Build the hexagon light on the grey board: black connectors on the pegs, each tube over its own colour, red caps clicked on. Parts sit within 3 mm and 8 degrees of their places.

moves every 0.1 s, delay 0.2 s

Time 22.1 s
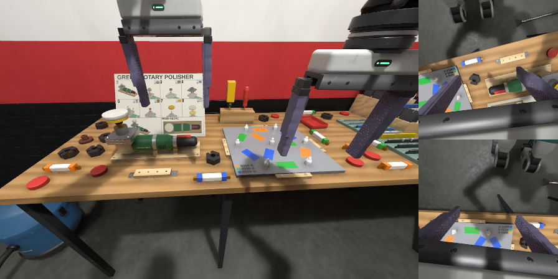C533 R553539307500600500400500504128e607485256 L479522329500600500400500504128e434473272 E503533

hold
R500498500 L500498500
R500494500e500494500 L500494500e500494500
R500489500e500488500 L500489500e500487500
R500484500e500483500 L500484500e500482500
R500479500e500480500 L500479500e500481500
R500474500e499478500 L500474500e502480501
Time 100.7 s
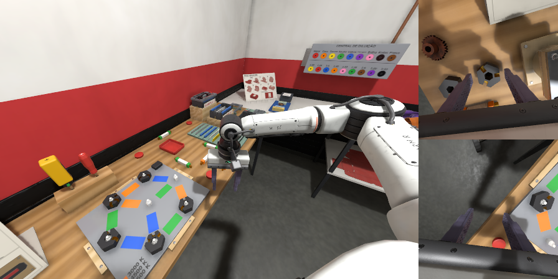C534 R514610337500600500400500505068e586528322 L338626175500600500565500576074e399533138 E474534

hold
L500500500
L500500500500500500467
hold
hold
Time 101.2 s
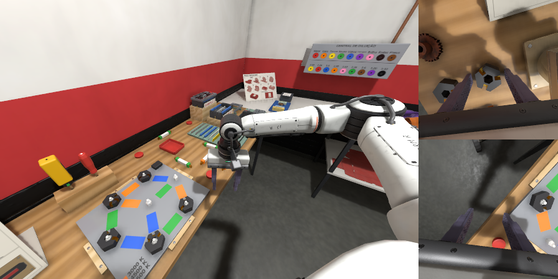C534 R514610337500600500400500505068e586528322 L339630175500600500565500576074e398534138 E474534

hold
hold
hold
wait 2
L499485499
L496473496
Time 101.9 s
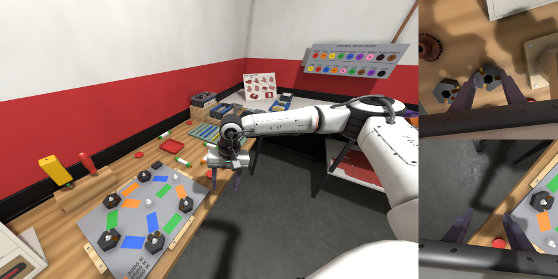C534 R514610337500600500400500505068e586528322 L339630175500600500565500576051e398534138 E474534

L488478486
L480486476
L482475480e500501500
L490458489e503497498
L496448495499499501500e504494497
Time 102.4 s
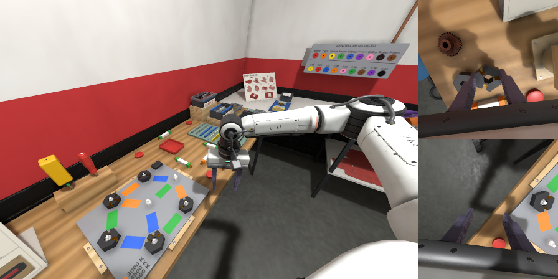C534 R514610337500600500400500505068e586528322 L334620169500600500565500576051e399533137 E474534

L500447500500499500500
L501450509500499500500
L503455519
L505468535500499499500
L507482546500499499500e485501513
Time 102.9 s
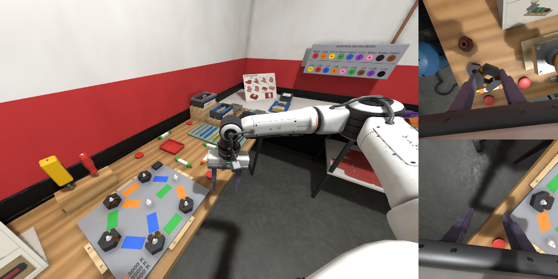C534 R514610337500600500400500505068e586529323 L332592168499600500564500577051e401530137 E474534

L508493552e482504516
L508498553500499500500e481504518
L508500553e480504520
L508501554
L508501554
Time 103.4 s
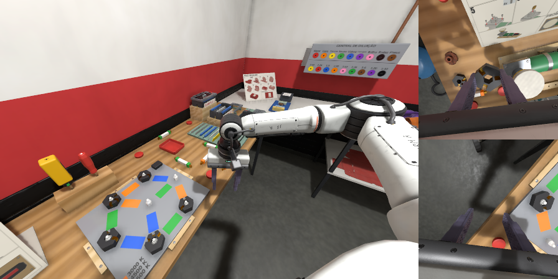C534 R514609337500600500400500505068e586528322 L335584194500600499563501578051e392529144 E474534

L508500552500499500500
L508499552
L509500553501499500500
L511501552
L513500551
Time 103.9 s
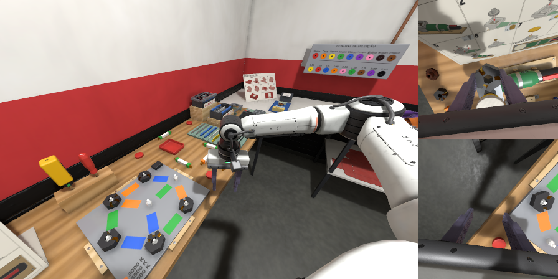C534 R514610337500600500400500505068e586529322 L340585224500600499562501579051e380532160 E474534

L515500551500499500500
L518500551
L521499549
L523499547501499500500
L526500546
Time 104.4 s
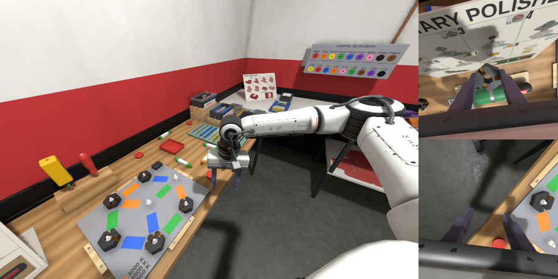C534 R514610337500600500400500505068e586529322 L347585250500600499560500580051e371536182 E474534

L529500544
L532500542500499500500
L534500541
L536500539e505500536
L539500536501499500500e506497533
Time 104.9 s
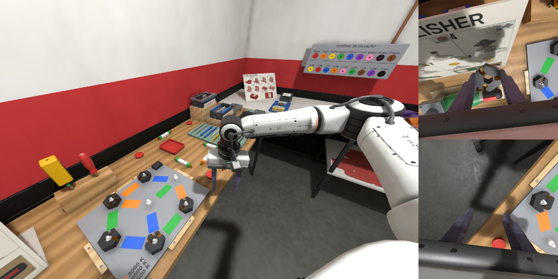C534 R514610337500600500400500505068e586529322 L364585278500600499559500581051e370539204 E474534

L541499534e507492531
L542499532e509492532
L544499530
L545500529500499500500e513495534
Re500498500 L545500529e516490533
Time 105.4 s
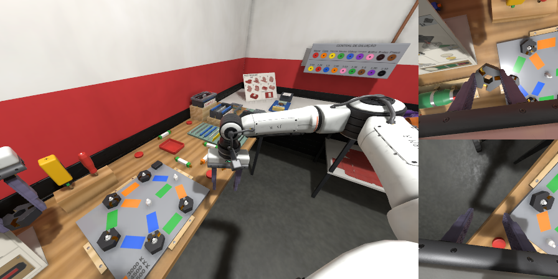C534 R514609337500600500400500505068e586528322 L384584295500600500558500581051e374535224 E474534

L545500529e519492534
L545500528501499499500e521497533
L545500528
L545500528
L545501528500499500500
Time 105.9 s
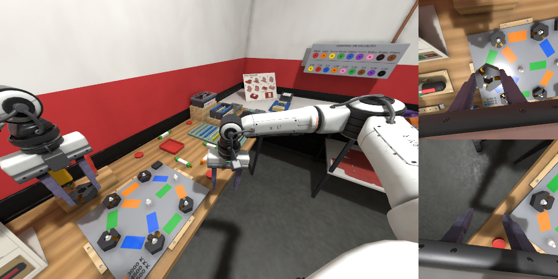C534 R514610337500600500400500505068e586528322 L409584312500600500557500582051e384533243 E474534

L543507527
L539516525501499500500
L529532518
L518544511501499500500
L507551505
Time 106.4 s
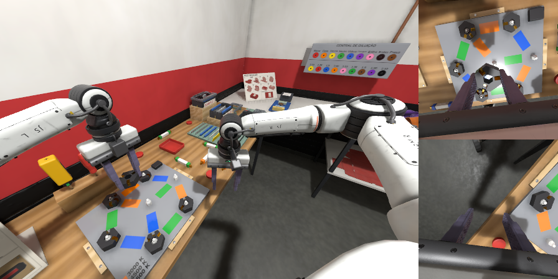C534 R513609337500600500400500505068e586528322 L435589328500600499555501583051e401532261 E474534

L501550502
L500540500
L500528500
L500514500500499500500
hold
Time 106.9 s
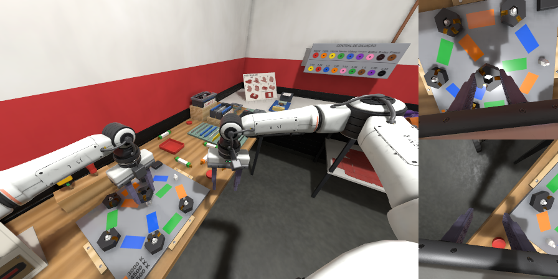C534 R514609337500600500400500505068e586528322 L438612330500600500555500584051e405545263 E474534

L500500500
hold
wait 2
L501505500
L502511500500501499500
L502515500
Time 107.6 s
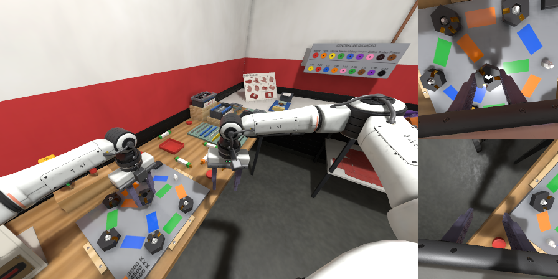C534 R514609337500600500400500505068e586528322 L438616330500600500554500584051e405546263 E474534

L500516500
L500516500
L500513500
L500507500
hold
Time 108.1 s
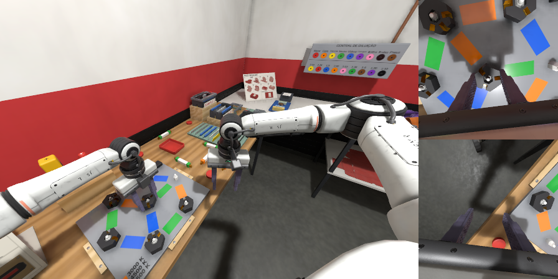C534 R514609337500600500400500505068e586528322 L439625330501600500555500584051e406550263 E474534

L500501500
hold
L500501500500500500517
hold
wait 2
L500497500
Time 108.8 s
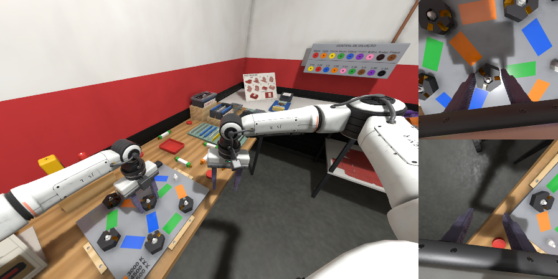C534 R514609337500600500400500505068e586528322 L439626330500600500555500584059e406551263 E474534

L500482500
L500464500500500500506
L499453499
L496449497500499500500
L487452491
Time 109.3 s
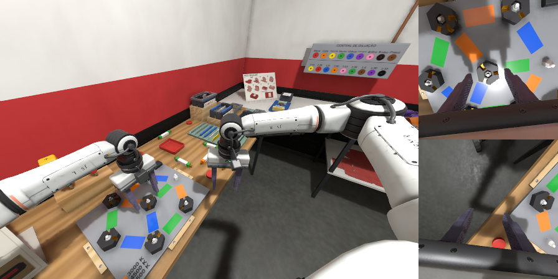C534 R514609337500600500400500505068e586528322 L439615330500600500554500584074e405547263 E474534

L476461484
L465476477
L458489472
L456497470499499500500
L456500469
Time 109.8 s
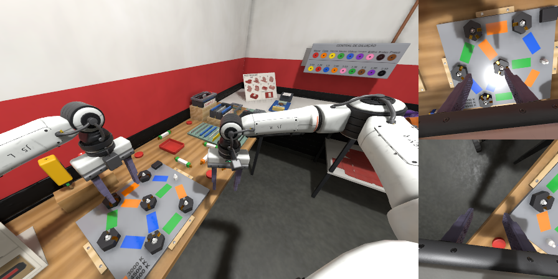C534 R514609337500600500400500505068e586528322 L426595322500600501554499584074e395537256 E474534

L455501469
L455500470
L455500470500499500500
L456500470
L456501470
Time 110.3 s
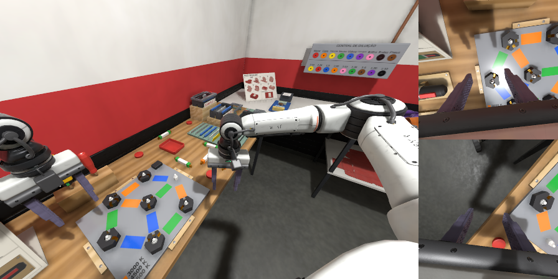C534 R514609337500600500400500505068e586528322 L404595306501600500553499585074e379538236 E474534

L456500469
L456500468
L457500467499499500500
L459500465
L462500463
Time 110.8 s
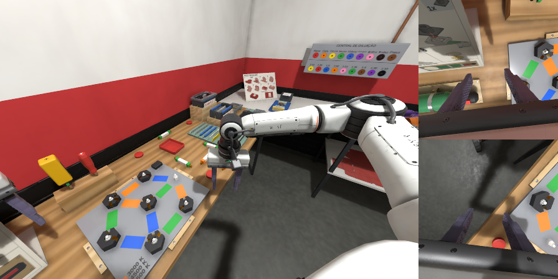C534 R514609337500600500400500505068e586528322 L379595289501600501552499585074e371538214 E474534

L464500461500499501500
L465500459
L468500457
L470500455
L473500454499499500500
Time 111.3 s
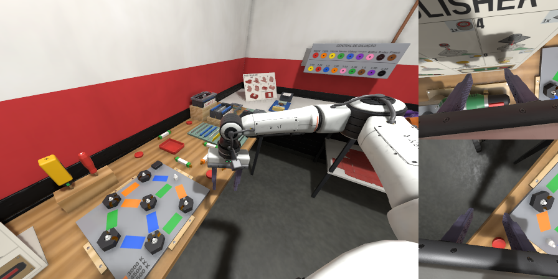C534 R514609337500600500400500505068e586528322 L356595265500600501551499586074e370537193 E474534

L475500452
L478500451
L481500450
L484500449500499500500
L486500448
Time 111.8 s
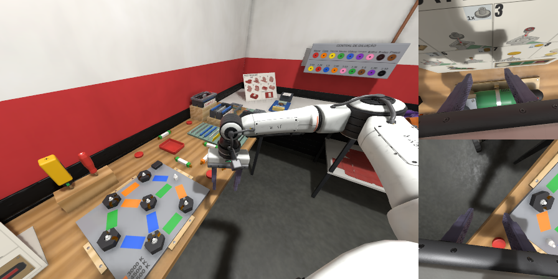C534 R514609337500600500400500505068e586528322 L342595238501600500550500586074e374535173 E474534

L488500448
L490500448e519497469
L491500447e520499471
L491500446499499500500e520499474
L491500446
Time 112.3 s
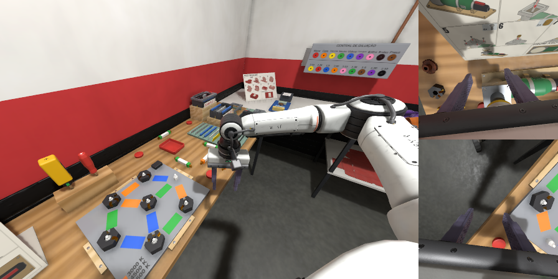C534 R514609337500600500400500505068e586528322 L335595209501600501549499587074e384532154 E474534

L491500447500499500500
L491500447
L491500447
L491501447499499501500e513501488
L491505449
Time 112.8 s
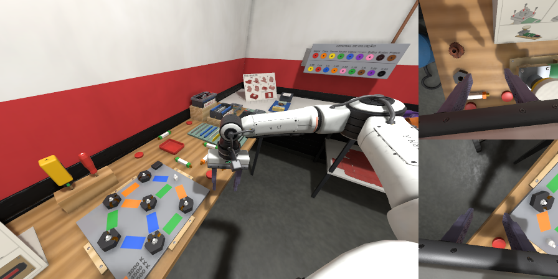C534 R514610337500600500400500505068e586528322 L331595179501600501548499588074e394531142 E474534

L492518454
L494531462
L496542477499499500500
L498547491e497513501
L499540499
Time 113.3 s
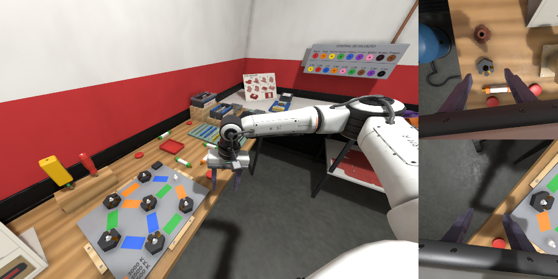C534 R514610337500600500400500505068e586528322 L327606154500600500547500588074e399532137 E474534

L499528500
L500514500
hold
hold
L500500500
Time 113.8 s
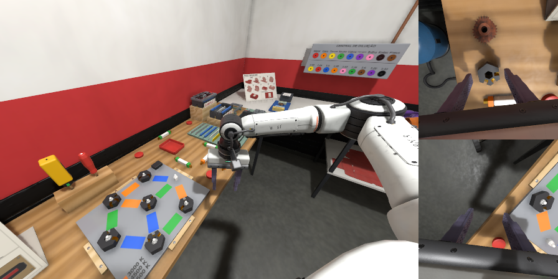C534 R514609337500600500400500505068e586528322 L326621153500600500547500588074e398536139 E474534

L500502500
L501510500
L502518500
L502519499
L502515499
L501508499
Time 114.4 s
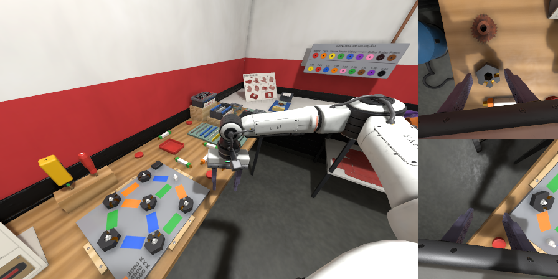C534 R514610337500600500400500505068e586528322 L327626153500600500547500588074e397537139 E474534

L500503500
hold
L500500501501500500467
hold
hold
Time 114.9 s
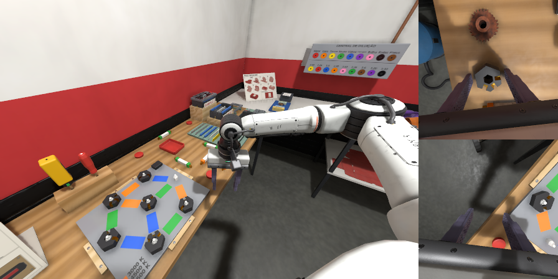C534 R514610337500600500400500505068e586528322 L327630153500600500547500588074e397537139 E474534

hold
hold
hold
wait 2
L501483501
L503466504500502500500e510493492
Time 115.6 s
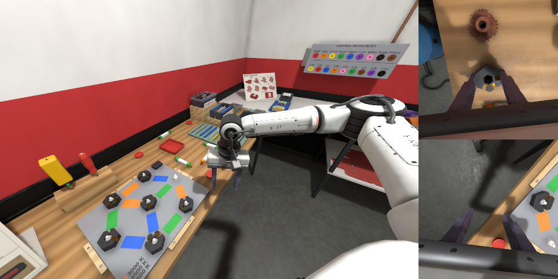C534 R514610337500600500400500505068e586528322 L327630153500600501547499588051e397538139 E474534

L509458512499506500500e512492491
L515458520500510500500
L517458523500511499500
L517458524500512499500
L518458525500512499500e505494497
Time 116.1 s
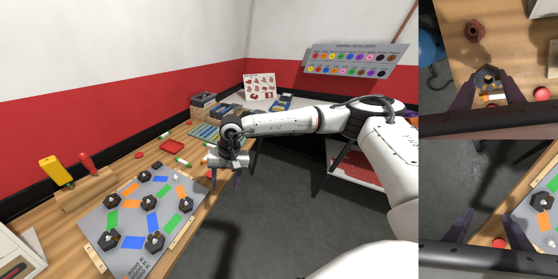C534 R514610337500600500400500505068e586528323 L330615157499600500553500585051e402534135 E474534

L518459525500512499500
L520463528501512499500
L523467532501512499500
L525473536500512500500
L527479539500512500500e496490504
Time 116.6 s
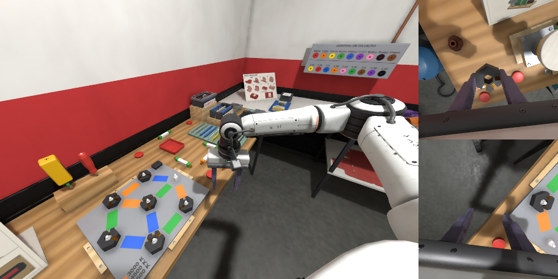C534 R514609337500600500400500505068e586528322 L340592171499600500571501571051e405529133 E474534

L528485540500512499500
L529488541501512499500
L529489542501512499500e488492510
L529489542500512499500e484490514
L528489541500512499500e480499516
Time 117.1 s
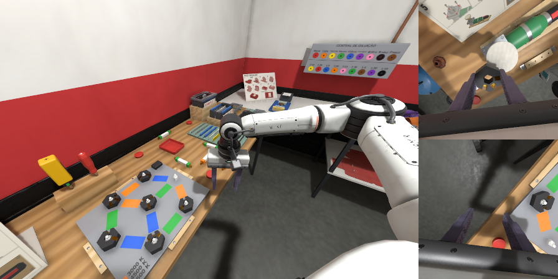C534 R514609337500600500400500505068e586528322 L354579191499600499585501552051e402525136 E474534

L527490539501511499500e479501519
L522492531501508499500e483498517
L515494521500506499500e487499513
L508497511
L502500504501501500500
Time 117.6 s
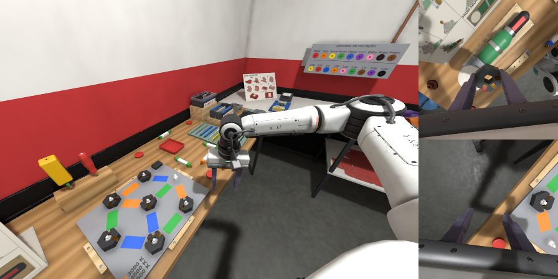C534 R514610337500600500400500505068e586528322 L371573215500600500595501532051e392523145 E474534

hold
hold
B500500499
B499500493
B497500481
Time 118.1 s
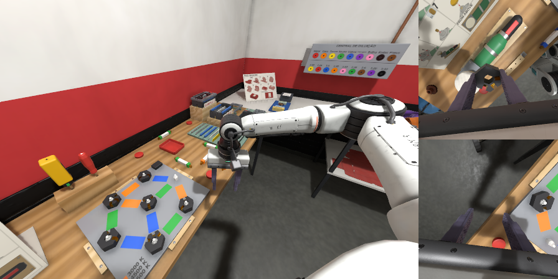C534 R514610337500600500400500505068e586528322 L373572218500600500596500529051e390523147 E474534

R501500500 B495500467
B494500455
R501500500 L500499501 B492500445
R501500500 B491501437
B490501431
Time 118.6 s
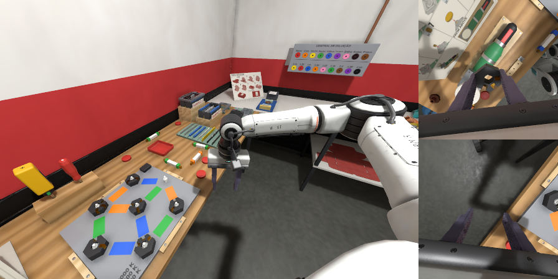C534 R514610337500600500400500505068e586528322 L373572218500600500596500529051e390523147 E474534

L500500500 B489501428
B489501427
B490501429
L500500500 B491500434
B491500440
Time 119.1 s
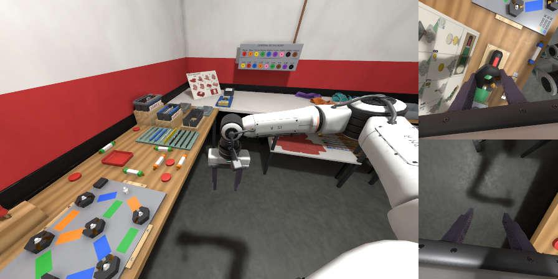C534 R514610337500600500400500505068e587528322 L372572218500600500596500529051e390523147 E474534

B492500449
B494500460
R499500500 L500500499 B496500472
B498501485
R499500500 L500500499 B503500493
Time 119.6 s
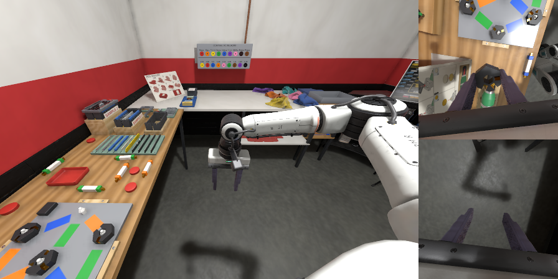C534 R514610337500600500400500505068e588528321 L372572218500600500596500529051e389523149 E474534

B512500486
B524499470
B536499454
L499500504 B545498443
R501501501 L499500503499500500500 B551497436
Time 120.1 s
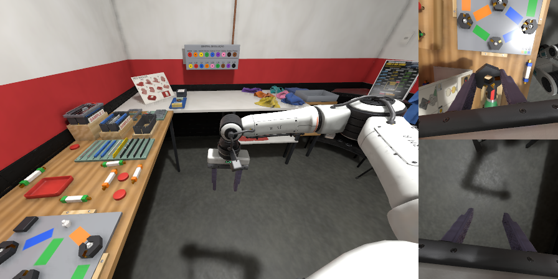C534 R514609337500600500400500505068e586528323 L373572218500600501596500529051e391523147 E474534

B553496432
B552497433
B548497438
B541498447
B531498460
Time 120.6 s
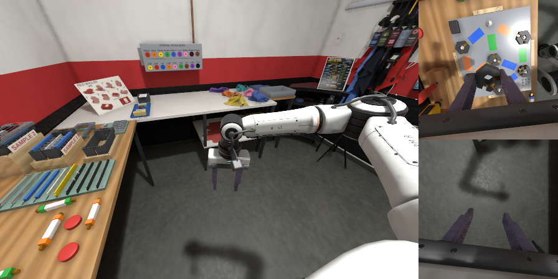C534 R514610337500600500400500505068e587528322 L372572218500600500596500529051e390523147 E474534

R500499499 L501499498 B519499475
B507500490
R499499498 L500500496
L500500497
hold
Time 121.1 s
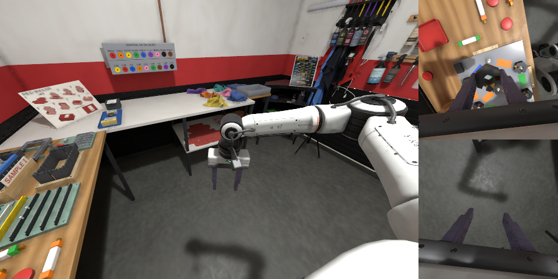C534 R514610336500600500400500505068e586528322 L373572218500600499596500529051e390523147 E474534

hold
hold
hold
L500515500500504500500
L500531500500507500500
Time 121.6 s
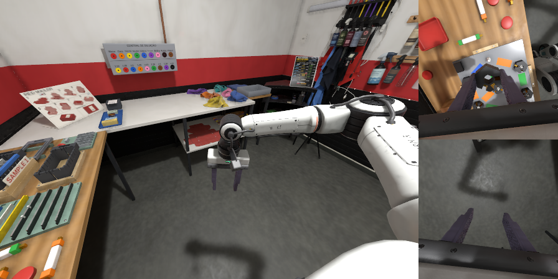C534 R514610337500600500400500505068e586528322 L373572218500600500596500529051e390523147 E474534

L501541499500509500500
L501545499501511500500
L501547499501511500500
L500547499500511501500
L500546499500511501500e496502503
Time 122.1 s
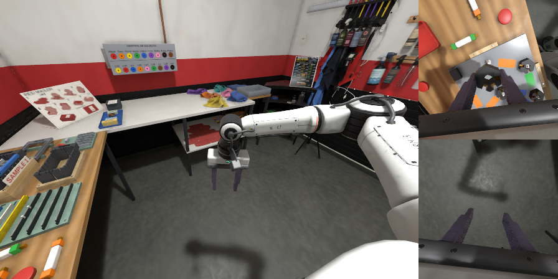C534 R514610337500600500400500505068e586528322 L373589217500600500599500515051e392521145 E474534

L501543499501510500500e495504505
L500534500501508500500e495504504
L500523499500506500500
L500511500
L501503500
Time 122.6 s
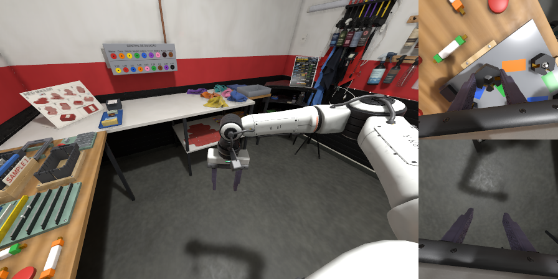C534 R514610337500600500400500505068e586528322 L373613217500600500600500496051e390522147 E474534

hold
hold
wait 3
L500499499
hold
hold
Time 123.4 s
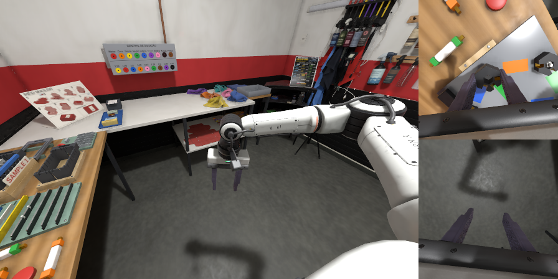C534 R514610337500600500400500505068e586528322 L373616217500600500600500493051e389523148 E474534

hold
L500506500
L500512500
L500515500
L500516500
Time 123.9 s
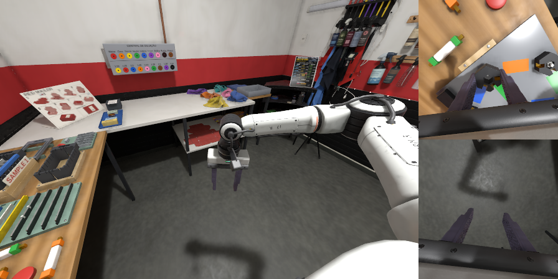C534 R514610337500600500400500505068e586528322 L373618217500600500600500493051e389523148 E474534

L500515500
L500513500
L500508500
hold
hold
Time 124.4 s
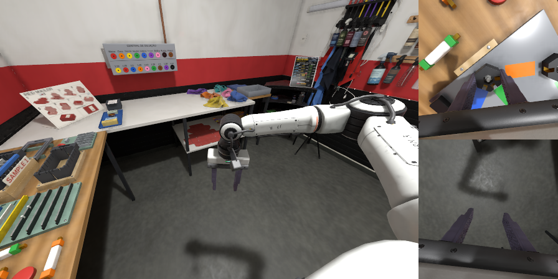C534 R514610337500600500400500505068e586528322 L373626217500600500600500493051e387524151 E474534

L500500500500500500517
hold
hold
hold
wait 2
L500497500
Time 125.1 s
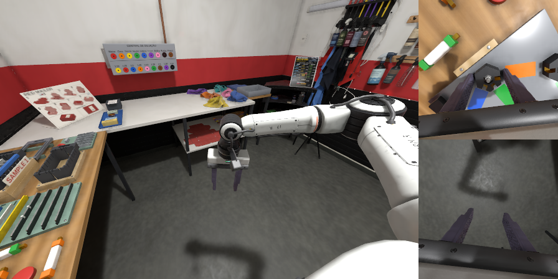C534 R514610337500600500400500505068e586528322 L373626217500600500600500493068e387524151 E474534

L499483500500501500500
L498471501500503500463
L494474505500509500500
L489483509500515500500
L486489511500517500500
